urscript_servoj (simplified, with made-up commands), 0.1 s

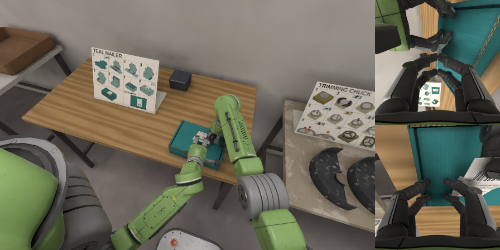R joints -25 15 52 27 35 -112 -24, 564 21 873, 5 -1 -100, 7 100 0, 24, tips 18 -20 147, 18 20 146, -18 20 147, -18 -20 146. L joints -32 -27 16 114 -23 -63 60, 501 94 925, 88 7 -47, -47 1 -88, 0, tips 18 6 146, 18 -5 146, -18 -6 146, -18 5 146. Torso joints 746. Base. Camera 103 24 1584, 57 19 -80, 31 -95 0
right: servoj([-0.4372, 0.2583, 0.9127, 0.4793, 0.6160, -1.9623, -0.4184])
right: rq_move(206)
right: set_thumb([0.018, -0.020, 0.147])
right: set_index([0.018, 0.020, 0.146])
right: set_middle([-0.018, 0.020, 0.147])
right: set_ring([-0.018, -0.020, 0.146])
left: servoj([-0.5500, -0.4759, 0.2872, 1.9846, -0.4047, -1.0960, 1.0455])
left: rq_move(255)
left: set_thumb([0.018, 0.006, 0.146])
left: set_index([0.018, -0.005, 0.146])
left: set_middle([-0.018, -0.006, 0.146])
left: set_ring([-0.018, 0.005, 0.146])
set_torso([0.746])
set_base([0.000, 0.000, 0.0000])

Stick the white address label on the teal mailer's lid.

right: servoj([-0.4377, 0.2583, 0.9115, 0.4799, 0.6140, -1.9605, -0.4187])
right: rq_move(205)
right: set_index([0.018, 0.020, 0.147])
right: set_ring([-0.018, -0.020, 0.147])
left: servoj([-0.5406, -0.4688, 0.3032, 1.9904, -0.3781, -1.1161, 1.0211])
left: set_thumb([0.018, -0.006, 0.140])
left: set_index([0.018, 0.013, 0.136])
left: set_middle([-0.018, 0.011, 0.137])
left: set_ring([-0.018, -0.012, 0.137])
set_base([0.000, 0.000, -0.0001])
